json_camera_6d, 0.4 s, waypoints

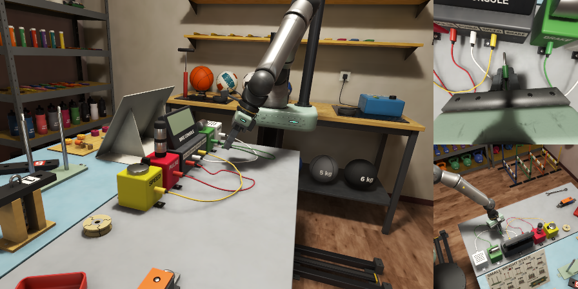R 36 0 894, -45 84 30, 8 -30 95, 12. Base. Camera 347, 5 -95 -32
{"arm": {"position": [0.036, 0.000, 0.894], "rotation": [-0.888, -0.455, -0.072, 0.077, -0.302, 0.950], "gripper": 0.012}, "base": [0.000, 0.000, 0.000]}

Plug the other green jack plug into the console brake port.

{"arm": {"position": [0.012, 0.010, 0.913], "rotation": [-0.851, -0.512, 0.115, 0.295, -0.284, 0.912], "gripper": 0.000}, "base": [0.000, 0.000, 0.000]}
